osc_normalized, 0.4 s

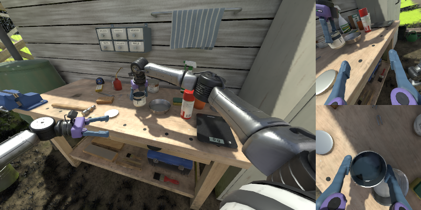R 695 -229 102, 36 -1 -93, -1 -100 1, 83. L 553 -10 69, -13 -96 -26, -99 14 0, 100. Camera 118 -44 417, 73 -41 -54, -49 -87 0

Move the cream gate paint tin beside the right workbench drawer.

[-0.424, 0.114, 0.082, 0.005, 0.007, 0.166, -0.27, 0.000, 0.000, 0.000, 0.000, 0.000, 0.000, -1.00]
